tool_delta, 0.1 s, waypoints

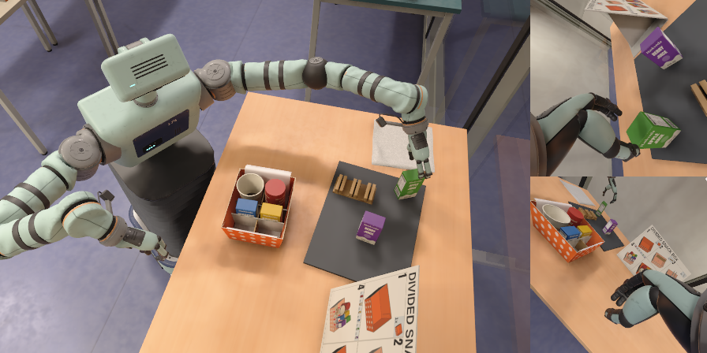R -275 830 367, 0 100 0, 98 0 -18, 14, tips 13 26 104, 17 53 105, 4 53 105. L 410 876 641, 25 97 5, -21 0 98, 53, tips 13 -7 105, 18 -72 105, 3 -72 105. Base. Camera 1023, -2 82 57, 100 2 0

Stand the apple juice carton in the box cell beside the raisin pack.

R499500500499500500501t500500500m499500500 L503498515500501501501t500500500i500500500m500499500 B501500500
